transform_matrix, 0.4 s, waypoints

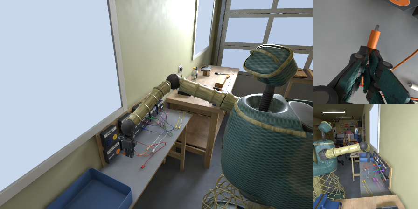R 773 72 87, 6 0 -100, -6 -100 0, 5. Base. Camera 325 843 942, 27 -84 -48, -96 -29 -2
matrix: 0.997 -0.055 0.061 0.773 -0.055 -0.998 -0.001 0.072 0.061 -0.002 -0.998 0.087; gripper: 0.005
base: 0.000 0.000 0.000

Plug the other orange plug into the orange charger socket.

matrix: 0.984 -0.166 0.069 0.802 -0.166 -0.986 -0.011 0.065 0.070 -0.001 -0.998 0.076; gripper: 0.000
